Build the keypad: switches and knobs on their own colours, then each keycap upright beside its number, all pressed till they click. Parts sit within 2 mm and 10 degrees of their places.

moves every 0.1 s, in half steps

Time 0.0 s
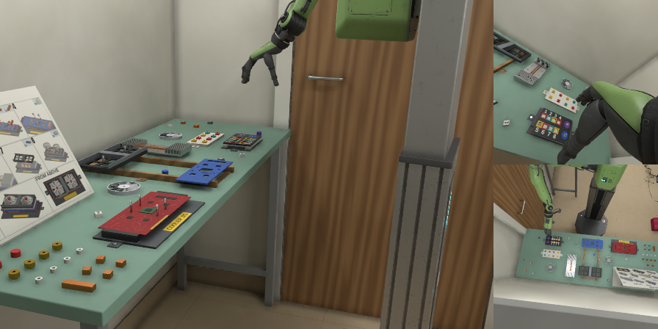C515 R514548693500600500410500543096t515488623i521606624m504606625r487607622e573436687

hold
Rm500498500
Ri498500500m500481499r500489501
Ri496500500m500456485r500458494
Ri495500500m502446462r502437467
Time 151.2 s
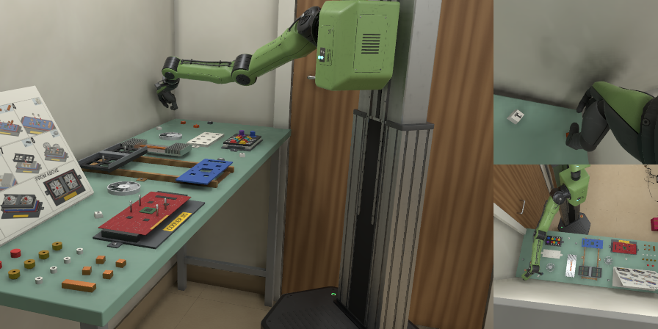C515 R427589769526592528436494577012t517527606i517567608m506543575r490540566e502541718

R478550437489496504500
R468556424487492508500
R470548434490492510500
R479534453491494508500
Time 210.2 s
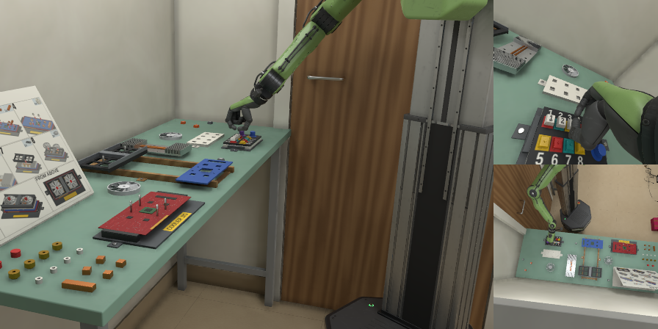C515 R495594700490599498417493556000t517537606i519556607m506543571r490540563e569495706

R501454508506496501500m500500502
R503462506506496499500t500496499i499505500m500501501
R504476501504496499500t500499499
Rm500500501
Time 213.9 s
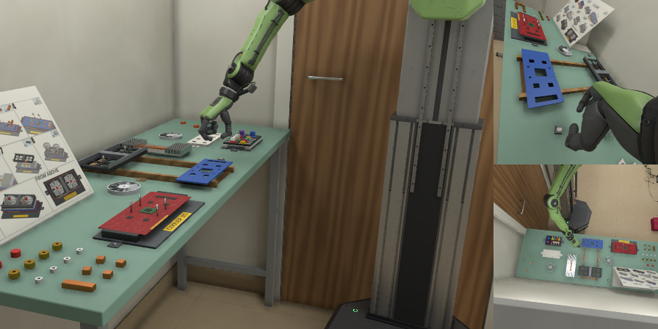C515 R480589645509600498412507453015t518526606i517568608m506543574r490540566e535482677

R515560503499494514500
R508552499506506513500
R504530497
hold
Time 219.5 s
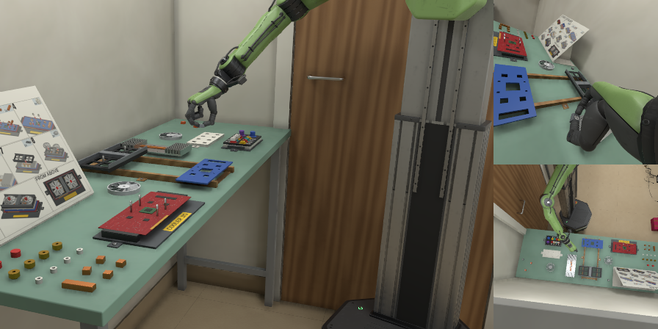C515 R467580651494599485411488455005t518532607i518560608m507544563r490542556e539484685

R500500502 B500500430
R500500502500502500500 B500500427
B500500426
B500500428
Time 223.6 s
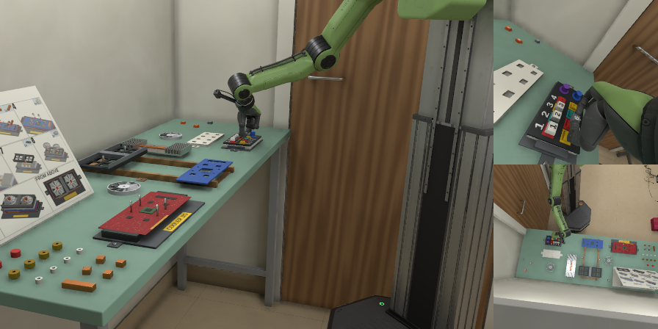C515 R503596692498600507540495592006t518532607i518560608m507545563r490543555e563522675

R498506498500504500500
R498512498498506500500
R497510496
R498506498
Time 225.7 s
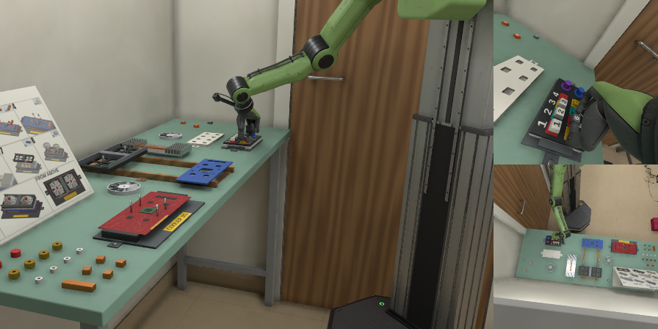C515 R503599692498600505542496591011t518529606i517565608m507544571r490541563e561522673

Rm500499503r500499503
Ri500500499
R500498498
R500490498
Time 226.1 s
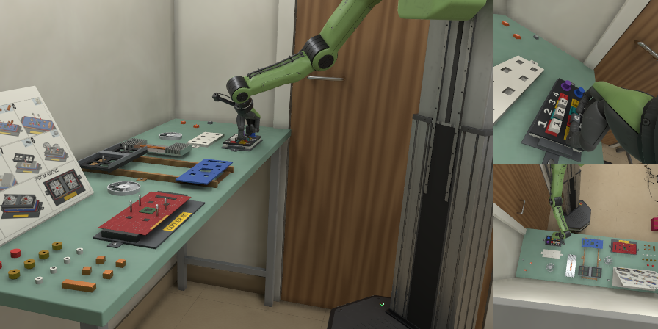C515 R503598692498600505542496591010t518529606i517565608m507543574r490540566e561522673

R502484500502500502500t500504500i501496500
R502486500t500505500
R500490500502502500500i501495500
R498494500502510498500
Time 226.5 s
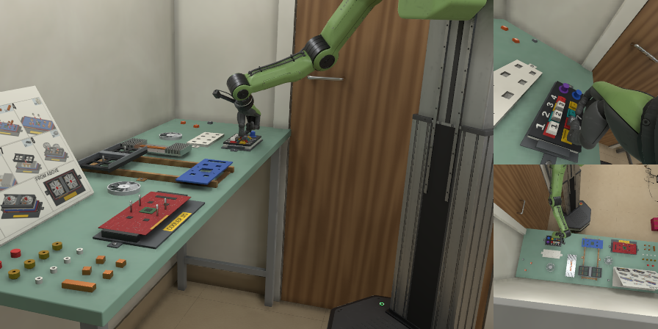C515 R503596692498600507543495590003t518534606i519560608m507543574r490540566e561522674

R496498499502518498500i500498500
R496502499502514498500t500498500
Rt500500499i500497499m500500499r500500499
Rt500501500i500499500m500500501r500500501
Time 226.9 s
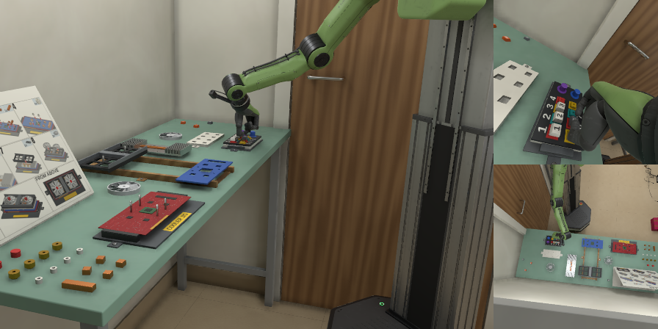C515 R502596692500600508550493586002t518534606i519558607m507543573r490540565e557520671

Ri500499500m499500500r500499500
Rt500502501i500498501m500500501r500500501
Rt499504500i500496500
Rt500504500i501495500
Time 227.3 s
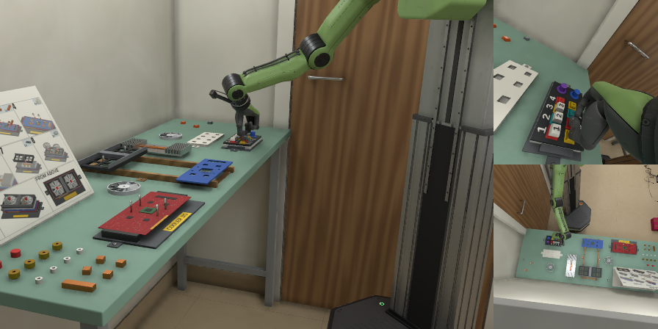C515 R502596692500600508550493586000t517537606i519555608m507543574r490540566e557520671

Rt500503500i501495500
Rt500502500
Rt500503500
R500502500t500504500
R500508500497502496500t500500499i500498499
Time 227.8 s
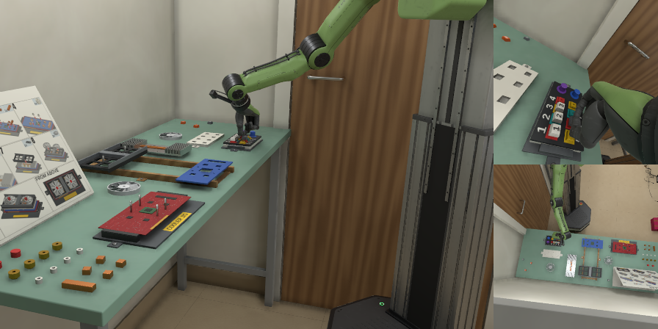C515 R502596692500600508550493586000t517540607i519552608m507543574r490540566e557520671

R498526500492502491500t500502498i500496498m500500498r500500498
R498538500490500490500m500500497r500500497
R502534498491498494500t501504499i501495498m500500497r500500497
R504526499497498496500t502505499i501494499m500500497r500500497
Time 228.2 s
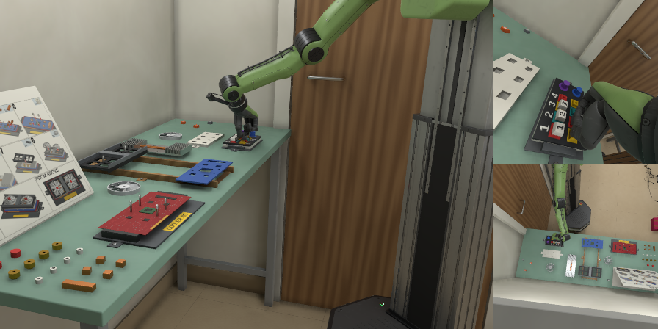C515 R502598692504600503551495586000t516540603i520551605m507543572r490540564e550517667

R504510499504498501500m500500497r500500497
R506490499507498507500
R506482499508498509500t502501501i500499501m499500500r499500500
R506474499505500507500t501494501i499509501m500500503r500500503
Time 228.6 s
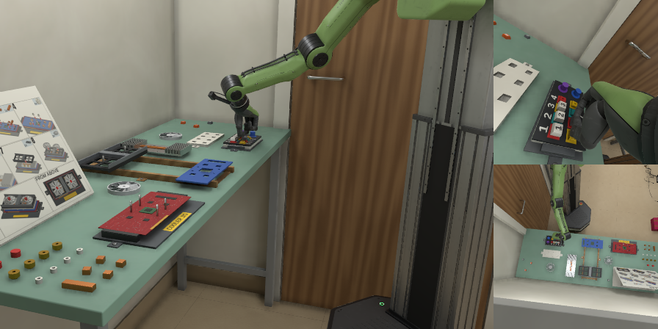C515 R502596692500600508550493586000t517540606i520550607m506543569r490540561e557520671

R505464495506502501500t500488502i498515501m500500505r500500505
R503454495506502497500t500489501i498514501m500500502
R504458497505500495500t500493500m500500502
R504466499505500495500
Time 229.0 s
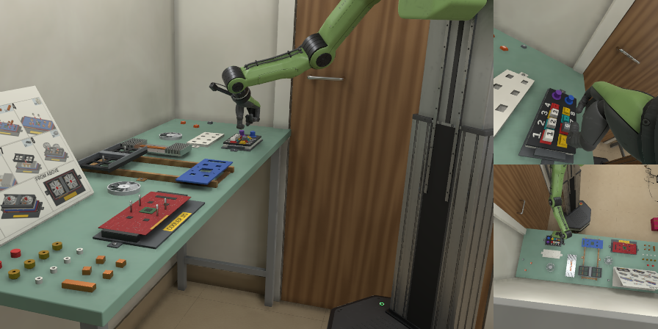C515 R503588692501599512551489585011t518528607i518566608m506543573r490540566e559520674

R504480499
hold
hold
hold
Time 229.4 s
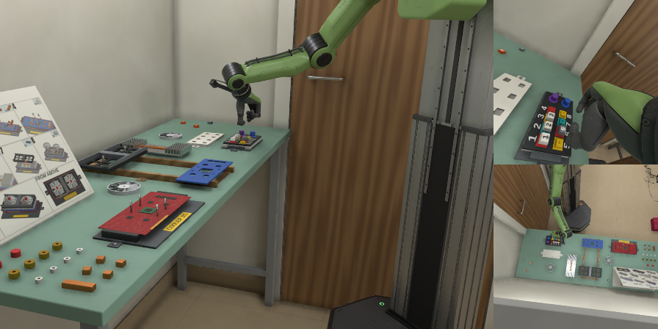C515 R504585692502599513551488585012t518528606i518567608m506543574r490540566e559520675

B500500499
B500500495
B500500490
B500500490
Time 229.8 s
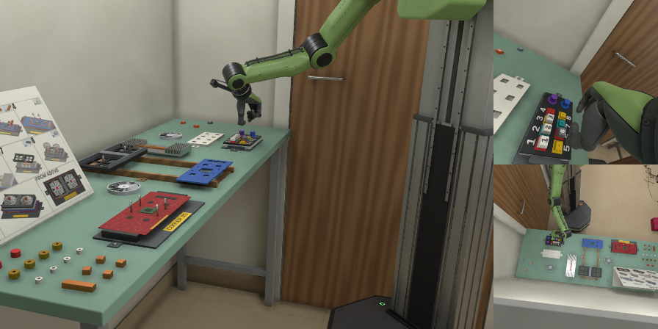C515 R505585693502599513552488584012t518528606i518567608m506543574r490540566e560520676

B503500496
B512500500
B525500501
B537500500
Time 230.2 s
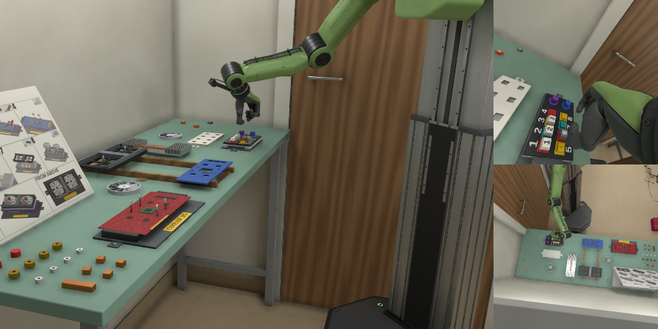C515 R501585693502599513553488584012t518528606i518567608m506543574r490540566e556520674

B547500500
B555500500
B561500500
B562500500
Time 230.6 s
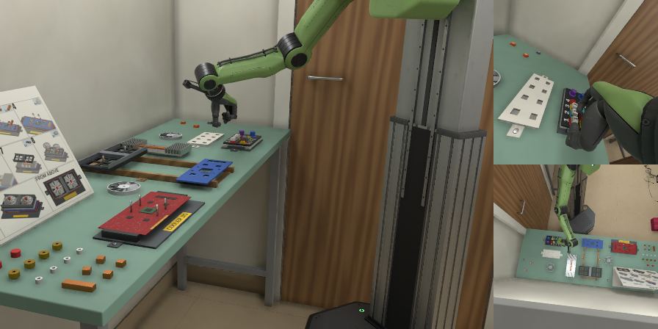C515 R480585681502599513553488584012t518528606i518567608m506543574r490540566e536520663

B561500500
B558500500
B552500500
B543500500
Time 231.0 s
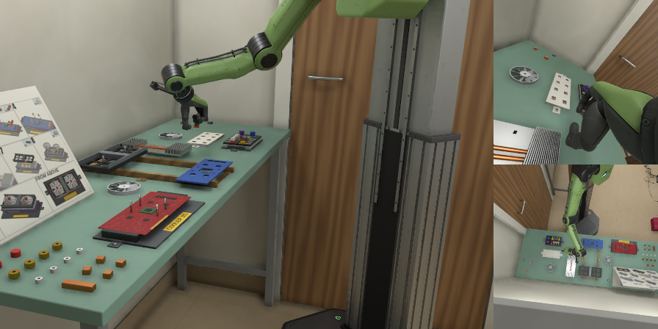C515 R457585669503599513553488584012t518528606i518567608m506543574r490540566e513520651

B532500500
B519500499
B507500501
B501500511
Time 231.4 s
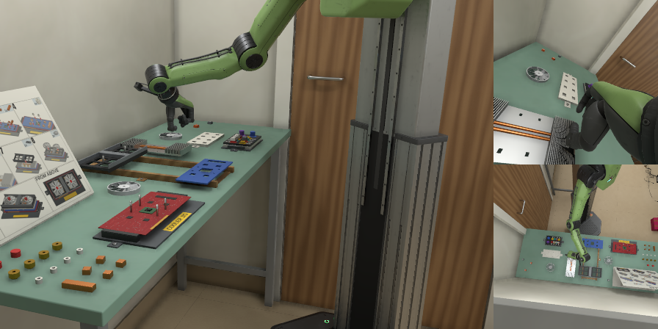C515 R449585664503599513553487584012t518528606i518567608m506543574r490540566e505520646

B499500524
R499498496 B499500530
B500500522
R498500498
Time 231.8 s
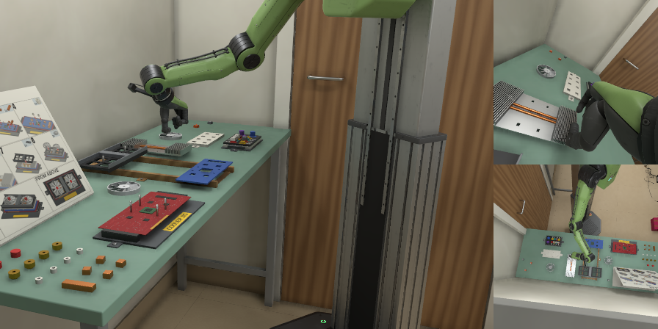C515 R444585654501599513547488588012t518528606i518567608m506543574r490540566e501520641

hold
R503500504
hold
hold
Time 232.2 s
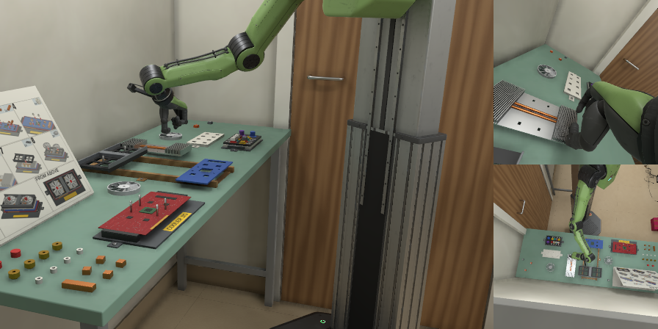C515 R445585655501599513547488588012t518528606i518567608m506543574r490540566e501520641

hold
R485490484494490499500
R467480465487480496500
R445472443479466494500
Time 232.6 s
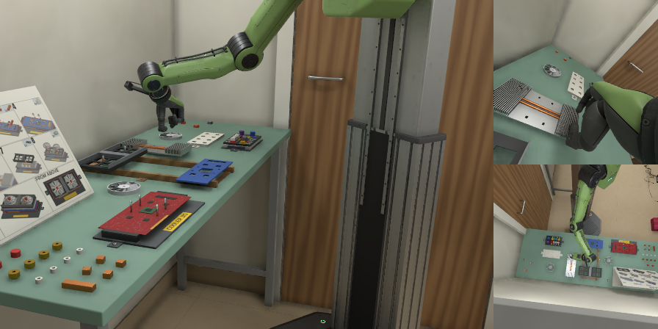C515 R441583651502600509540491591012t518528606i518567608m506543574r490540566e500520640

R428468426475454494500
R420466417473446497500
R420468415473444499500
R422470416476442504500
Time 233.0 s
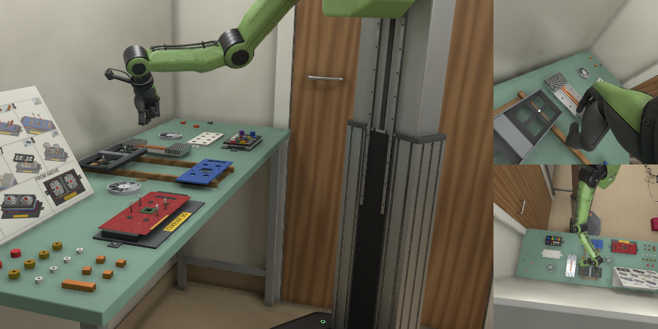C515 R425576633506599490503510599012t518528606i518567608m506543574r490540566e493517633

R422470416479440508500
R424470416483442509500
R424468416486440513500
R426468416489440516500
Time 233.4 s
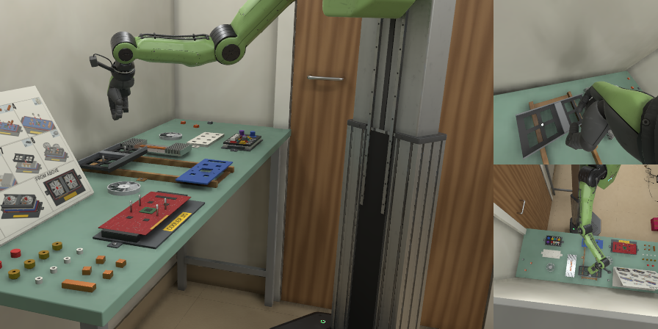C515 R408569615506598480458521588012t518528606i518567608m506543574r490540566e487514625

R426468416491442520500
R426466416494442523500
R428464415497444527500
R431460419499448531500
